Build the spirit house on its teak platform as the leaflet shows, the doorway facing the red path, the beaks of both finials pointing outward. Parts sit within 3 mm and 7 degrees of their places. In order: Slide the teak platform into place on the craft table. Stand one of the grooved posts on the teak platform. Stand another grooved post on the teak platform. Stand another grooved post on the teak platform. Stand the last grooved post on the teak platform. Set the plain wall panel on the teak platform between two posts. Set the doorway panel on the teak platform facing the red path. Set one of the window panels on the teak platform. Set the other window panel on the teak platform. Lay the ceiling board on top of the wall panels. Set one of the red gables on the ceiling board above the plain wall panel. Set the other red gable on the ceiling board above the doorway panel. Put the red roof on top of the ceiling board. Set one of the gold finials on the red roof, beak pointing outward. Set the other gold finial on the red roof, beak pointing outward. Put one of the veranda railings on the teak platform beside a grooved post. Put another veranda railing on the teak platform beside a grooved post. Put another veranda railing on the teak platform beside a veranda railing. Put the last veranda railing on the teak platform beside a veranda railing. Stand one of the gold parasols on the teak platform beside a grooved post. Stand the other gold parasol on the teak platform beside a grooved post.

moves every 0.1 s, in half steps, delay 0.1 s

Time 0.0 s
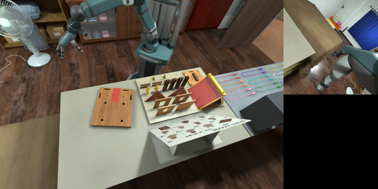C557 R403645413500600501415500447096t515488623i521606624m504606625e501586477

hold
R500498500
R500490500e500490500
R500480500e500478500
R500470500e500468500
R500462500e500462500
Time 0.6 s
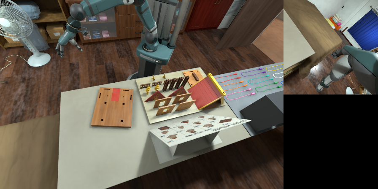C557 R403642413499600501415500447096t515488623i521606624m504606625e501582477

R500454500e500458500
R500446500e500458500
R500452500e500458500
R500458500e500458500
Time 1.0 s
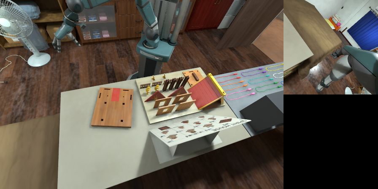C557 R403630413499600501415500447096t515488623i521606624m504606625e501572477

R500460500e500458500
R500458500e500458500
R500458500e500458500
R500460500e500458500
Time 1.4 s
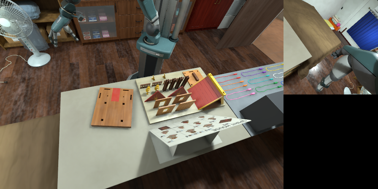C557 R403621413499600501415500447096t515488623i521606624m504606625e501563477

R500460500e500458500
R500458500e500458500
R500456500e500458500
R500460500e500458500
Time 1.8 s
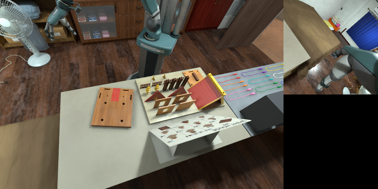C557 R403611413499600501415500447096t515488623i521606624m504606625e501554477

R500460500e500458500
R500460500e500458500
R500456500e500458500
R500458500e500458500
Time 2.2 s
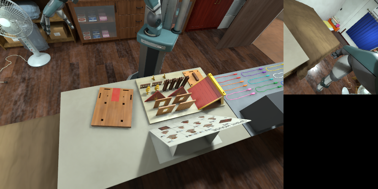C557 R403604413500600501415500447096t515488623i521606624m504606625e501544477

R500460500e500458500
R500460500e500458500
R500458500e500458500
R500458500e500458500
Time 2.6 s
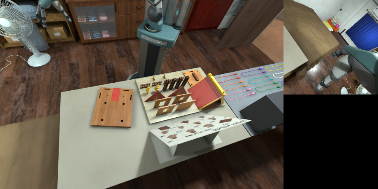C557 R403593413499600501415500447096t515488623i521606624m504606625e501535477

R500462500e500458500
R500472500e500460500
R500484500e500474500
R500492500
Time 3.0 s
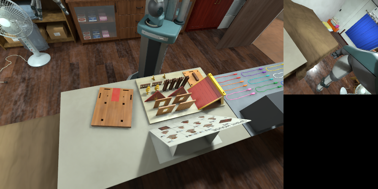C557 R403587413500600501415500447096t515488623i521606624m504606625e501527477

hold
hold
hold
hold
hold
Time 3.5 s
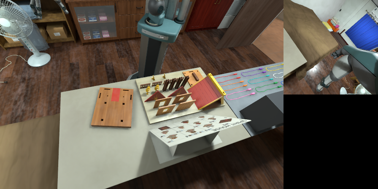C557 R403587413500600501415500447096t515488623i521606624m504606625e501527477

Ri499500500m500495500
Ri497500500m500471496
Ri495500500m501446477
Ri495500500m502447460
Rm502468455
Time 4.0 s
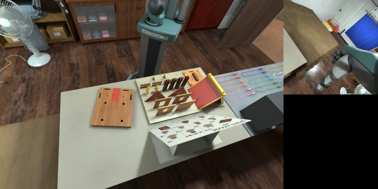C557 R403587413499600501415500447074t515488623i516605624m505549595e501527477

hold
Rm500499489
Rm500499496
hold
R509506494500498500500
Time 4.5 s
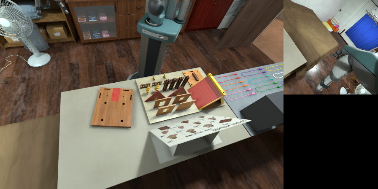C557 R403587413499600501415500447072t515488623i515605624m506544575e501527477

R527516482502492501500
R547528466503486502500
R565538452502480504500
R575544444504476505500
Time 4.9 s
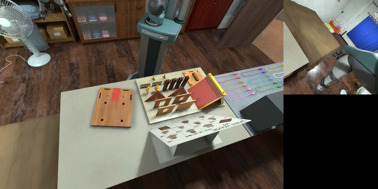C557 R412592406498600502421499439072t515488623i515605624m506543574e505526477

R580548441505474503500
R581550439503474502500
R581550439502474504500
R581550439502474504500
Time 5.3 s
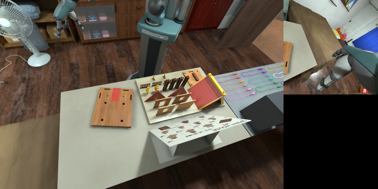C557 R427602395494600504433499426072t515488623i515605624m506543574e509525474

R583550437502472504500
R583550437502472504500
R584550438502474504500
R583548440502474504500
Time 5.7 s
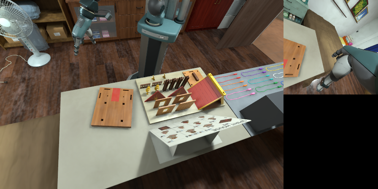C557 R446615381489599505452499412072t515488623i515605624m506543574e512526469

R583548440502472504500
R584550438501472506500
R584550438501474506500
R586550439501474506500
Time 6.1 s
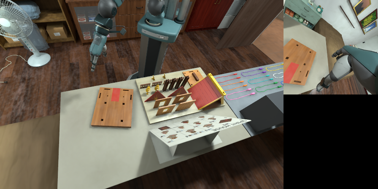C557 R461624369484599504469499405072t515488623i515605624m506543574e514529461

R585548441501474506500
R585548441501474506500
R584550438501474506500
R583550440499476504500
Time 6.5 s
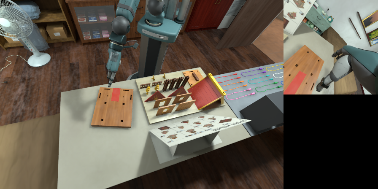C557 R481636355479598502491500400072t515488623i515605624m506543574e516534451

R585550441499476504500
R583548444499476504500
R577544446499478504500
R567538453499482504500
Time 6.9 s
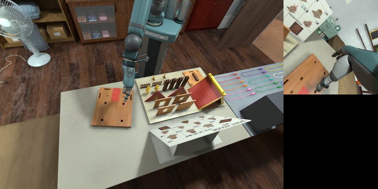C557 R498647342475597498509500400072t515488623i515605624m506543574e520541440

R551530467499486504500
R533518479499490502500
R516506491
hold
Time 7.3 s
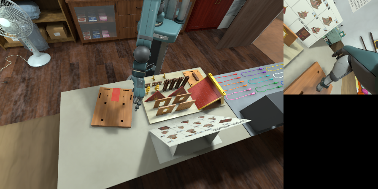C557 R505652337474596496516500401072t515488623i515605624m506543574e523545436

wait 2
R500500500
hold
B493500493
B480500481
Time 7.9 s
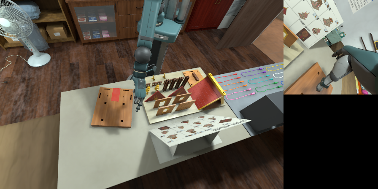C557 R504652338474596496516500401072t515488623i515605624m506543574e523545437

R499496504 B465501466
B453502454
R498498503 B446503447
B443503446
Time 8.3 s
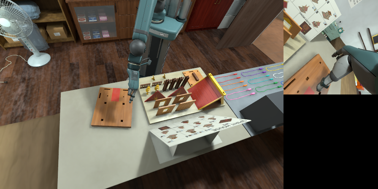C557 R490651361473596499503500400072t515488623i515605624m506543574e521545456

R500500500500500500500 B445503449
B450502454
B461502463
R499502497 B474501475
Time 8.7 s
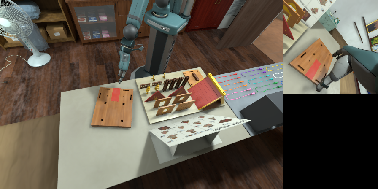C557 R481651387473596503490500401072t515488623i515605624m506543574e524545479

B489500489
R501502496 B505500493
B521500484
B536499471
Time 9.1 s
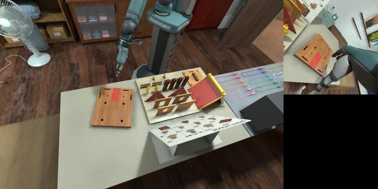C557 R474651392473596504485500401072t515488623i515605624m506543574e521545480

R492504497 B547499461
B554498457
R498502499 B556498455
B553498457
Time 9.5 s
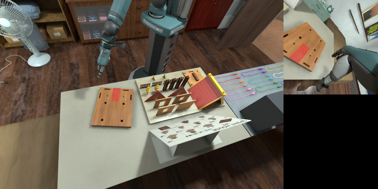C557 R443651388474596507474500403072t515488623i515605624m506543574e497545469

B547498463
B535499472
B521500485
R506496502
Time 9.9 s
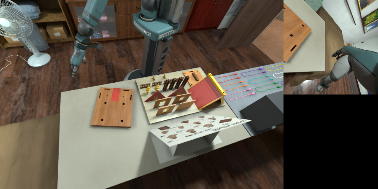C557 R414652387476596510464501407072t515488623i515605624m506543574e479545463

hold
hold
R499500502
hold
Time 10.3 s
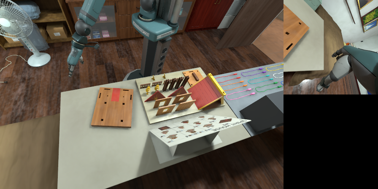C557 R414652387475596510464500407072t515488623i515605624m506543574e480545463

hold
hold
hold
hold
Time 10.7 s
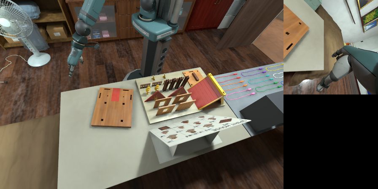C557 R415651387475596510464500407072t515488623i515605624m506543574e480545463

hold
hold
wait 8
R513510484500496500500
R525522469500492500500
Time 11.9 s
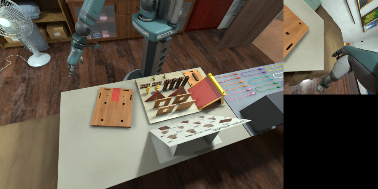C557 R416652386475596509465500406072t515488623i515605624m506543574e480546462

R538534453500490500500
R549542444500488500500
R553546439500486500500
R556548434500486500500
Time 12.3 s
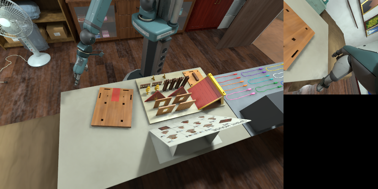C557 R425661374474596508474501403072t515488623i515605624m506543574e481552455

R557548432498486499500
R557548432498486499500
R559546433498486499500
R559546433497486501500
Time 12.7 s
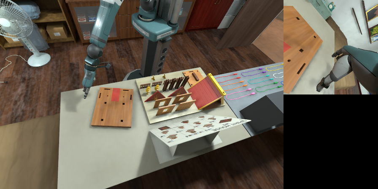C557 R437672360474596505484501401072t515488623i515605624m506543574e484563445

R556548434499486502500
R556548434500488500500
R554544440498490499500
R547538447498490499500
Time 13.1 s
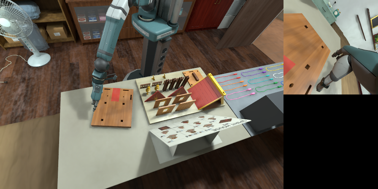C557 R449682345474596502493501400072t515488623i515605624m506543574e488575437

R537528459500492500500
R525518473
R514510486497498501500
hold
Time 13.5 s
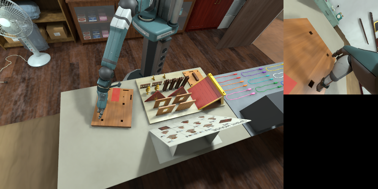C557 R454687339474596501497500400072t515488623i515605624m506543574e491582434

hold
R500500500500500500500
R500500500
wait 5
R499498502
hold
hold
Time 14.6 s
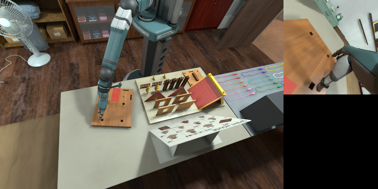C557 R454686339473596501497500400072t515488623i515605624m506543574e491582434

hold
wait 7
R503510499
R506520502
R506522502
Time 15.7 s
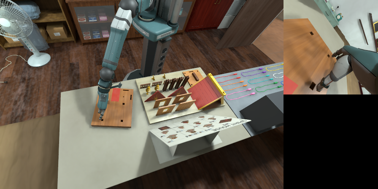C557 R455689339474596501498500400072t515488623i515605624m506543574e491584433

R506518502
R504518501
R500516500500500500500
hold
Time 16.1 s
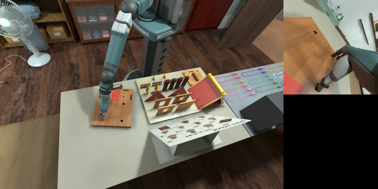C557 R456692339474596501498500400072t515488623i515605624m506543574e491586433

hold
R488508504
R478508507501500503500t501500500i500501500
R472508510501500503500
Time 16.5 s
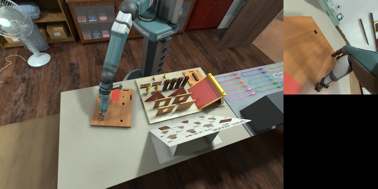C557 R454692339473596501498500400072t518488623i516606624m506543574e490586433

R468510512499500504500
R468510512t496500500
R471510512499500504500i498501499
R473510508t494500500
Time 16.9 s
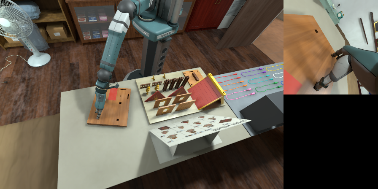C557 R447692342470595502497501400072t519487623i516604624m506543574e487586434

R474510509498500503500
R474510509498500503500t493501500
R472508510499500504500t493501500i499503499
R472510510499498504500t492502500i499504499
